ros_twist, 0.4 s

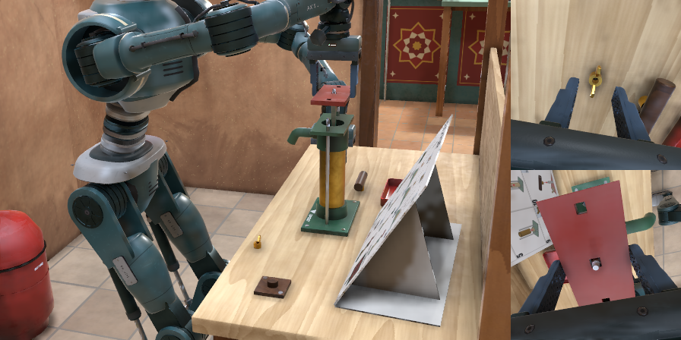R 492 -6 314, 1 -1 -100, -100 1 -1, 74. L 455 200 46, 0 0 -100, 100 -1 0, 40. Base. Camera 743 -1390 681, -28 89 -37, 96 29 -3

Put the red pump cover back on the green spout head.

right_twist: {linear: {x: -0.004, y: 0.001, z: -0.037}, angular: {x: 0.00, y: 0.00, z: 0.00}}
right_gripper: {position: 0.063}
left_twist: {linear: {x: -0.001, y: -0.001, z: -0.062}, angular: {x: 0.00, y: 0.00, z: 0.00}}
left_gripper: {position: 0.040}
cmd_vel: {linear: {x: 0.000, y: 0.000}, angular: {z: 0.000}}
